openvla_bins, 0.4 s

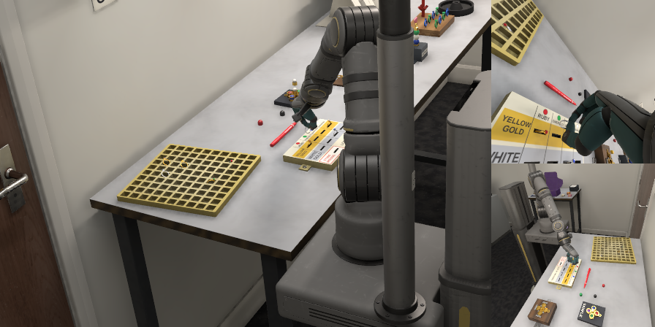R 154 -90 2004, 30 72 63, -50 -44 74, 0, tips 15 31 90, 16 42 91, 6 37 59. Base. Camera 1844, -11 -86 -50

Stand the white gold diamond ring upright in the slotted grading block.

165 114 148 135 96 84 1 128 128 128 128 128 128 128 128 128 128 128 128
